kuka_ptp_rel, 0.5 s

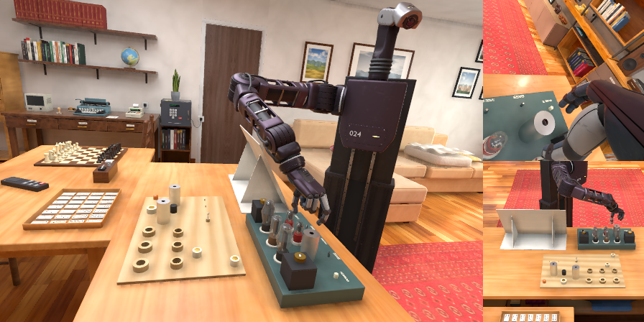R joints 97 46 -118 105 110 -33 -33, 469 -86 964, -1 2 -100, 21 98 1, 55, tips 12 5 104, 20 73 105, 5 73 105, -9 34 55, -18 33 48. Torso joints 723. Base. Camera 1074 27 1259, -85 -44 -28, -48 88 8

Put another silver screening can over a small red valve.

PTP_REL {A1 4.54, A2 16.25, A3 -5.24, A4 0.65, A5 -3.54, A6 1.34, A7 5.91}
SET_little({little_x 0.2, little_y -0.1, little_z 1.0})
SET_torso({t1 -2.9})
